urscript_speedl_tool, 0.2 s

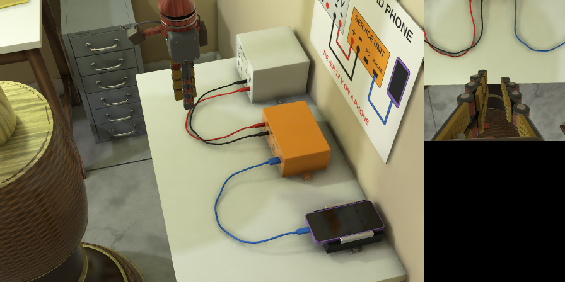R -75 690 747, 0 100 0, 25 0 -97, 20. Camera 921, -3 74 67, 100 3 0

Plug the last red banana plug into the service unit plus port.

halt
